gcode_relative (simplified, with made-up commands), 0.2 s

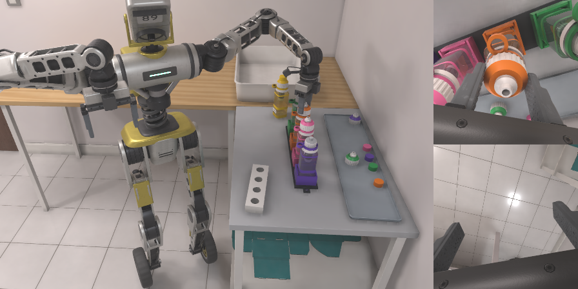R 348 -204 365, 0 0 -100, 0 100 0, 110. L 234 522 189, -1 0 -100, -48 88 0, 49. Base. Camera 1237 -276 903, -75 32 -58, 40 92 -2

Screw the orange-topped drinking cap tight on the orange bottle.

T2 G91 G1 X0.3 Y0.2 Z0.0 A0.0 B0.0 C0.0 S61.8
